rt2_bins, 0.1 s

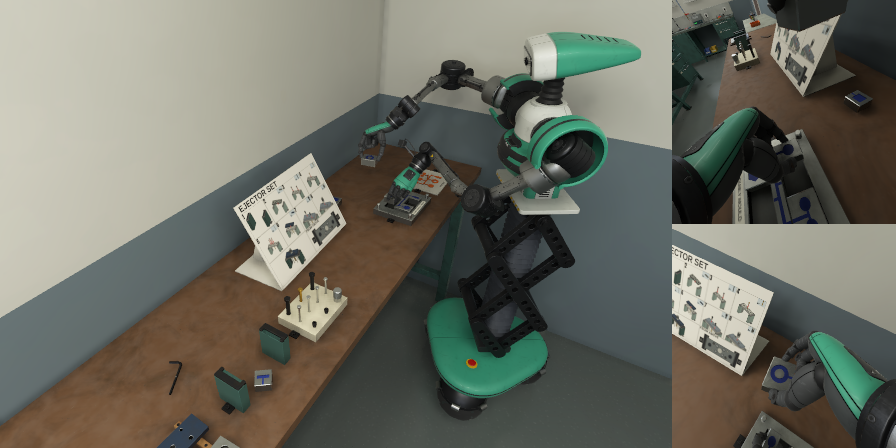R 543 -131 1096, 15 35 -92, 94 -34 3, 32, tips 14 14 125, 15 77 125, 6 45 63, -10 43 56, -22 42 51. L 451 -138 922, 36 -18 -92, -50 -86 -3, 14, tips 15 -25 124, 15 -64 126, 7 -45 62, -10 -43 56, -22 -42 51. Base. Camera 630 1294 1789, 2 -82 -57, -100 -3 0

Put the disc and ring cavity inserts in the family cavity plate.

0 128 128 128 128 128 128 211 128 128 128 128 128 128 128 128 128 128 128 128 128 128 128 128 128 125 128 129 129 254 128 128 128 128 128 128 128 128 128 128 128 128 128 128 128 128 128 128
